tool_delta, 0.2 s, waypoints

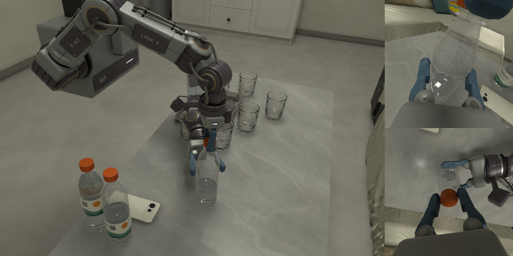R 58 479 626, 0 100 0, -14 0 99, 32. L 58 578 631, 20 21 -96, -98 1 -20, 68. Base. Camera 701, 2 58 82, 100 -3 0

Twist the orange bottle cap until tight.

R500500500500500501517 L500501500501500500504 B500500500
